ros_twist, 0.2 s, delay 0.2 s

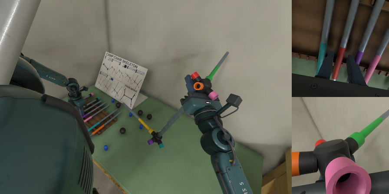R 520 -7 450, 53 79 31, 85 -47 -24, 18. L 274 520 31, 0 0 -100, 22 -98 0, 28. Base. Camera 121 -186 677, 57 55 -61, 74 -67 8

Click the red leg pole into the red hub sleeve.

right_twist: {linear: {x: 0.000, y: 0.000, z: 0.000}, angular: {x: 0.00, y: 0.00, z: 0.00}}
right_gripper: {position: 0.000}
left_twist: {linear: {x: 0.000, y: 0.002, z: -0.003}, angular: {x: 0.00, y: 0.00, z: 0.00}}
left_gripper: {position: 0.000}
cmd_vel: {linear: {x: 0.000, y: 0.000}, angular: {z: 0.00}}
